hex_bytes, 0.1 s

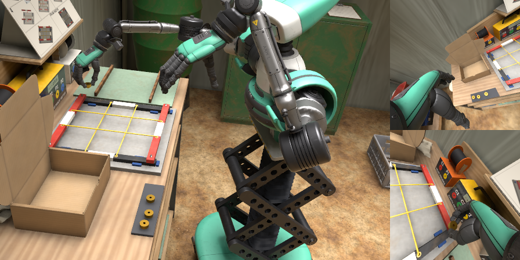R -331 728 1365, 0 100 0, -86 0 -51, 17, tips 15 31 124, 23 63 125, 6 64 125, -10 43 56, -22 42 51. L 27 433 846, 0 100 0, 98 0 18, 96, tips 15 12 123, 21 -106 124, 4 -106 125, -13 -107 122, -28 -104 102. Base. Camera 1701, 5 55 83, 100 -9 0

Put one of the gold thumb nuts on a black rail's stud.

77482F87D7F87E080BFA2800800800800800800800800800800800800800800800800800800800800800000800800800800800800800800800800800800800800800800800800
